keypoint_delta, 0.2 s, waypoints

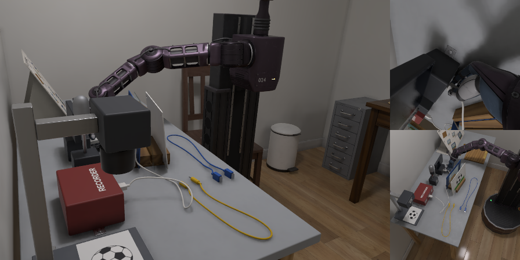R -321 405 958, 24 5 -97, -9 100 3, 5, tips 11 31 104, 16 50 105, 0 47 105, -10 44 101, -23 43 92. Base. Camera 445, 1 35 94, 100 -4 0

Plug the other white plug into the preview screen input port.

R493502493498504500499494499t509543470i500474487m504486493r501497499l500500500 B500500500
